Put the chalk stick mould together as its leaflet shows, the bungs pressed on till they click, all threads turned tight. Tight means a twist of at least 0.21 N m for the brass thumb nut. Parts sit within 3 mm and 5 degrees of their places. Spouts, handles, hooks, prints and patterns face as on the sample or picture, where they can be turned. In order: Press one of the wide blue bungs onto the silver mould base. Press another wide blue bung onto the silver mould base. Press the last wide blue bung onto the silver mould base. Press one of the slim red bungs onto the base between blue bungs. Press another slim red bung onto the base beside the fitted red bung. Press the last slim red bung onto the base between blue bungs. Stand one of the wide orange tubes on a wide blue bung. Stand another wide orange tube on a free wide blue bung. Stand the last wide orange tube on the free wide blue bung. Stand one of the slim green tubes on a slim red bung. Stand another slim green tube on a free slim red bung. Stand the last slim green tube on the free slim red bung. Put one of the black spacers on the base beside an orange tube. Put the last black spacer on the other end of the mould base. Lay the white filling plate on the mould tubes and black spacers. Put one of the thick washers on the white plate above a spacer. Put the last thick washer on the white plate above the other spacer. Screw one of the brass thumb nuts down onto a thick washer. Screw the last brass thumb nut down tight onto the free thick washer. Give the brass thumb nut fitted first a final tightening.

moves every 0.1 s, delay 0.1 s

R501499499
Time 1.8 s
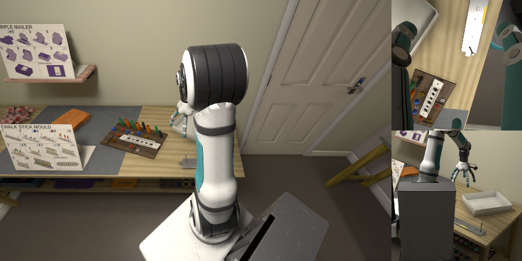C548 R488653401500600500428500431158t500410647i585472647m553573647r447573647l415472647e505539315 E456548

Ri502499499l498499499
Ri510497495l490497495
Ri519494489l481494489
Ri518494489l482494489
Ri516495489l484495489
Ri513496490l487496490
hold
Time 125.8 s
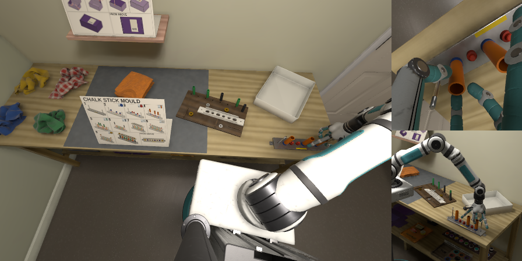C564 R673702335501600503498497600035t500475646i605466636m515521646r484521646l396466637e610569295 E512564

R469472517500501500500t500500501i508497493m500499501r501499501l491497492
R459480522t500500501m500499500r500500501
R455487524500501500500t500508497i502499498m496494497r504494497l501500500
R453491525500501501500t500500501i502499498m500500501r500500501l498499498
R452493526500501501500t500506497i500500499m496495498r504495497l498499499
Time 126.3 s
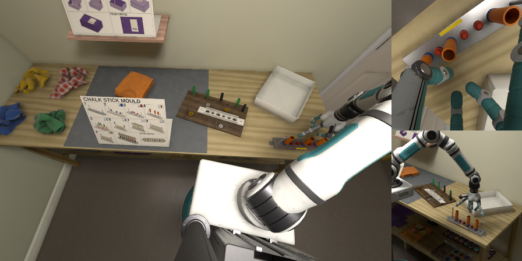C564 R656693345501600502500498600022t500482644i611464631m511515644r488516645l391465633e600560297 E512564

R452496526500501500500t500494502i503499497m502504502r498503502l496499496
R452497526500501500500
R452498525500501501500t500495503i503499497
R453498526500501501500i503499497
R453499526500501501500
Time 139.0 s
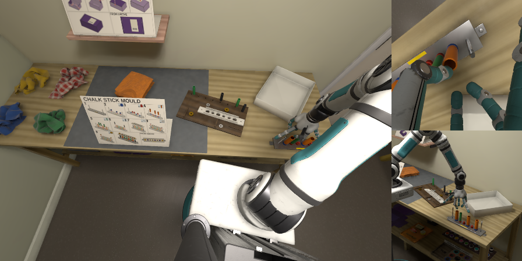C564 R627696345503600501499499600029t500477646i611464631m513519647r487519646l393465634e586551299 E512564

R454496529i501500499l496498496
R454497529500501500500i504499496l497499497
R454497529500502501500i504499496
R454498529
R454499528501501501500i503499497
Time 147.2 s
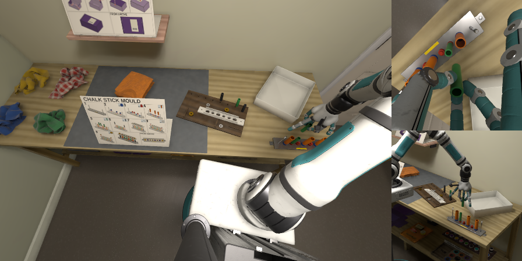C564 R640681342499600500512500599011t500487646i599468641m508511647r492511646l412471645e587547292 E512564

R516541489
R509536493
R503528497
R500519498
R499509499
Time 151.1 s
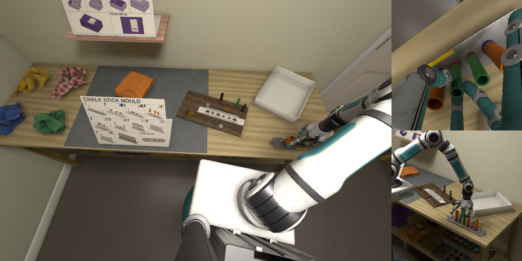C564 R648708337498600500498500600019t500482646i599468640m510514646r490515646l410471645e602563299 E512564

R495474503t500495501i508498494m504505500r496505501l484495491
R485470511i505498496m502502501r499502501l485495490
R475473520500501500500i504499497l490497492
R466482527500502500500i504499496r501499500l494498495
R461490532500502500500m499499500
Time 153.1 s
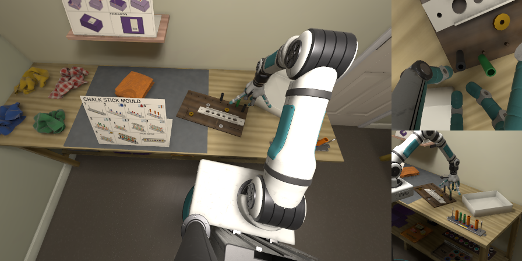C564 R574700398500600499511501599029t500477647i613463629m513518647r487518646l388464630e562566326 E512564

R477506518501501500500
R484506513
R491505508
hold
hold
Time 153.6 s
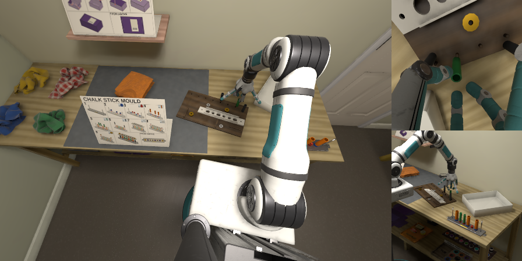C564 R566703405500600500512500599029t500477647i613463629m513518647r487518646l388464630e558571330 E512564

hold
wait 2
R502499498
hold
hold
R501499499
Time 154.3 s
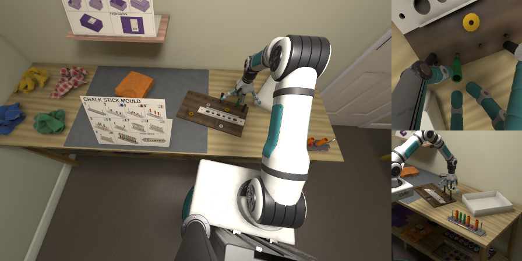C564 R566703405500600500512500599029t500477647i613463629m513518647r487518646l388464630e558571330 E512564

hold
R501500499
R501508499
R501516499
R501518499
R500514499t500502500m499498500r500499500l499500499
R500508499t500506500m497496500r502496500
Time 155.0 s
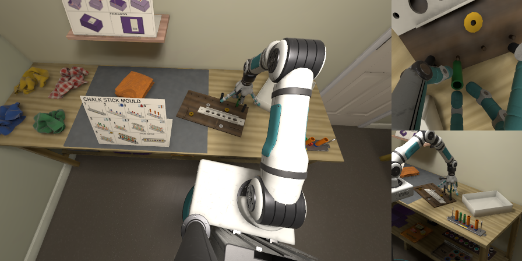C564 R567709405500600500512500599029t500477647i613463629m513518647r487518646l388464630e558575332 E512564

R501503499m497495500
R501500499t500506500m497495500r503496500
Rt500506500m496495500r503496500
Rt500506500m496495500r503496500
Rt500501499m499499499r503496500
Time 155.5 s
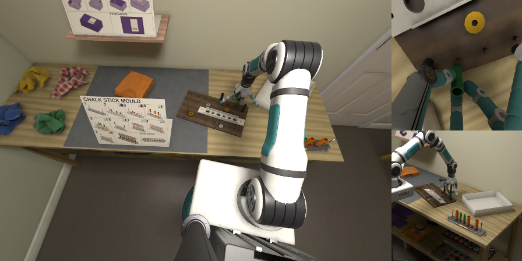C564 R567711405500600500512500599016t500485647i613463629m509513648r490514647l390464632e558576333 E512564

Rt500504498m497496498r502498499
R501491498t500514491i497501502m492489492r507491493l500500499
R502480498t500525484i495502505m487481486r512484487l502500502
R505468496t500528480i494502505m485478482r514481484l505501504
R510460492t500523485i494502505m488482486r511485488l506502505
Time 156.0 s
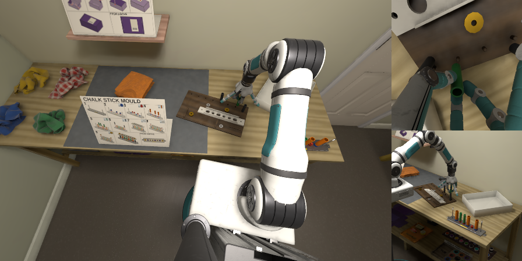C564 R567707404500600500512500599012t500487647i610464631m508512647r491512646l392465633e558573331 E512564

R518457487i493502506l506502505
R526458482t500523484i495502504m487481486r511484488l506502504
R531461478t500522486m488482487r510485489
R535465476t500523484i498500501m488480486r511484488
R537469473l505502503
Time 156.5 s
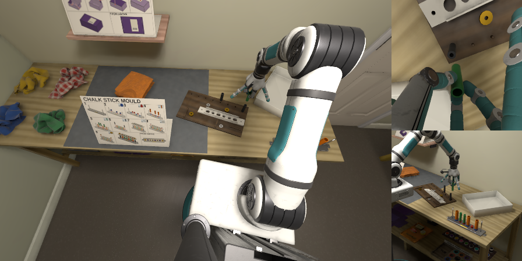C564 R579684396500600501512499599011t500487646i601468639m508512647r492512646l400468640e563556317 E512564

R539473472t500526481m486478483r513482485l506502504
R540476472t500528479i497501502m485476481r514480484l506502504
R541479471t500530477i496502502m484475479r514479482
R542482470t500527480m485477482r513481485
R543484469t500524483i497501502m487479484r511483487
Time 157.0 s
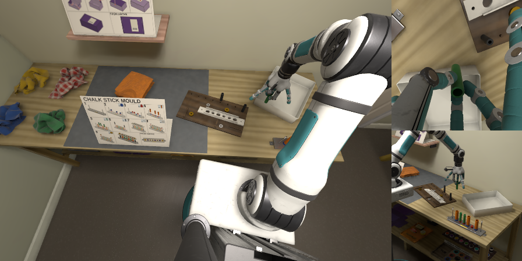C564 R597672383500600501512499599011t500487646i598468641m508512647r492512646l406470644e569549306 E512564

R543487469t500522485i496501502m489481486r510485489
R544490469i496501502
R544493469t500523484i498501501m488480485r510484488l500500499
R544496468t500522485i498501501m489481486r510485489
R544499468i498501501
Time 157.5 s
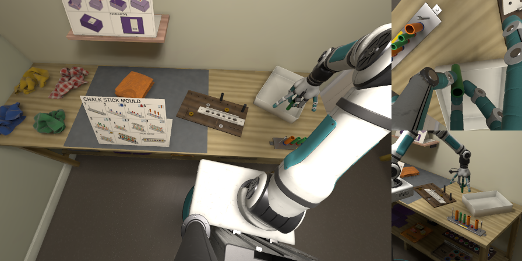C564 R621666367500600501512500599011t500487646i592470644m508512647r492512646l407470644e576545297 E512564

R544502469l503501501
R543506469l504501502
R542511469t500523484i498500500m488480485r510484488
R541517470t500522485m489481486r509485489
R540522472i499500500
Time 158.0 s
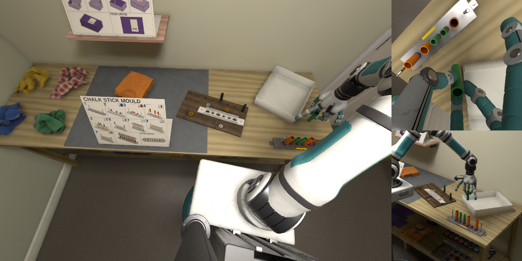C564 R646670349500600501512500599011t500487646i589471645m508512647r492512646l411471645e588548292 E512564

R536529474t500523484m488480485r510484488
R532534477
R525540481t500526482m486478483r512481486
R519543486t500528479m485476480r513479484
R511540490t500529478m484475479r514479483
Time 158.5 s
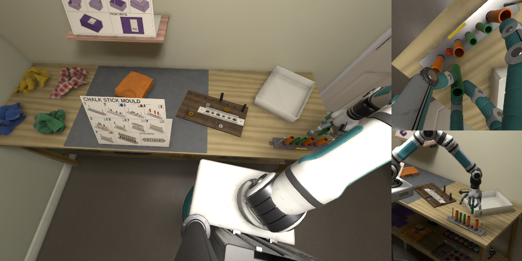C564 R663688338499600500512500599011t500487646i589471645m508512647r492512646l411471645e603560294 E512564

R505534494
R501526497
R500518499t500525482i499501501m487478483r512482486l501500500
R500509499t500522486m490481486r509485489
hold
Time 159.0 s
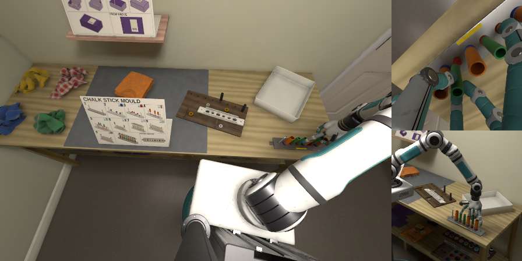C564 R666703336500600500512500599011t500487646i589471645m508512647r492511646l411471645e608566296 E512564

Rl499500500
Ri501500500
hold
hold
R498499500
R497499500
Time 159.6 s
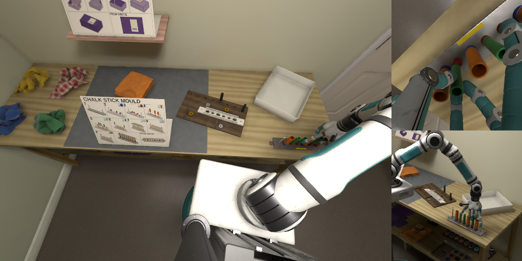C564 R666704336500600500512500599011t500487647i589471646m508511647r491511645l411471645e608567296 E512564

hold
hold
hold
R500500500498501503500
R500501500497501505500
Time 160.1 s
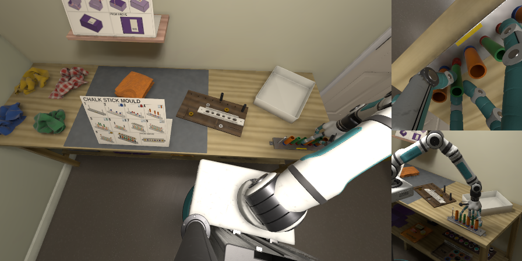C564 R666704336498600499512501599011t500487647i589471646m508511647r491511645l411471645e608568297 E512564

R500502500498500504500
R500502499
R499502499500497500500
R499503499500494500500
R499504500500493500500
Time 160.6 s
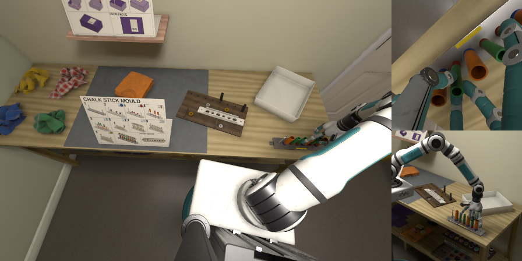C564 R666706336495600497509503600011t500487647i589471646m508511647r491511645l411471645e610570297 E512564

R499506500500493500500t501523484i500499499m490481487r509486490
R499508499500493500500t501525483m489480486r510485490
R499509499500495500500t501527480m488478484r511483487
R498508499t501530477m486476481r512481485
R498506499t501531476m486475480r513480484
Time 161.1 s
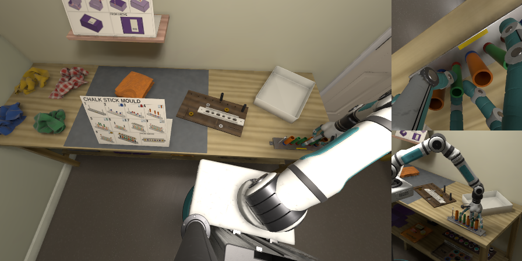C564 R666708336495600496498504600011t500487647i589471645m508511646r492511645l411471645e611572299 E512564

R499504499t501530477
R499501499500500500500t501530477
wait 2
R499500499t500524483m489481486r510485489
R499499499t500509495m496493496r503494497
Rt500499500m501500500r499500500
hold
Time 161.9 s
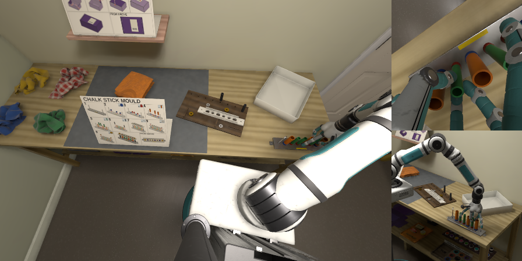C564 R666708336495600496498504600014t500485647i589471645m509512647r491512646l411471645e611572298 E512564

Rm500501500r500501500
Rt500500499m500500499r500501499
Rt500498499m501502499r499502499
R499495499t500492499i508498496m504506499r495506500l492497496
R499484499t500491500i513496493m505507500r494508501l487496492
R496473501t500495500i513496492m504505500r496506501l487496492
R488466506i513496491m501502500r499502501l487496491
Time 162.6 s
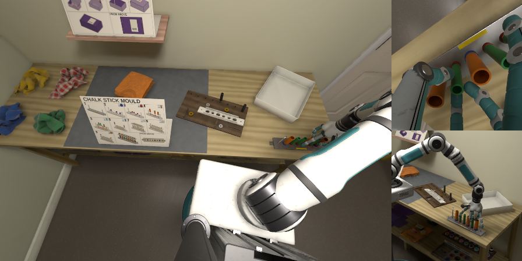C564 R666706336495600496498504600026t500478646i595469642m512517646r487517645l405469643e610570298 E512564

R478465513500501500500t500501500i511497492r501499501l489497492
R467471520m500499500l491497493
R460480525500501500500i506498495l493498494
R456487527501502499500
R455491527
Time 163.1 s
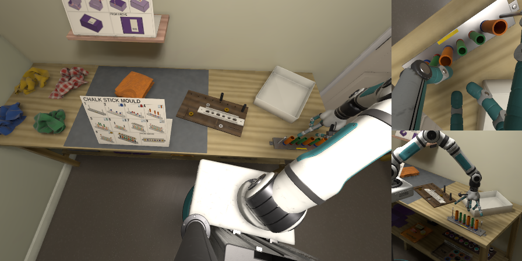C564 R653691344496600497500503600029t500477646i610464631m514518646r487519647l390464631e599559298 E512564

R455494527500502500500
R455496528500502500500i501500499
R455498528501502500500
R455499528
R456501527501502500500
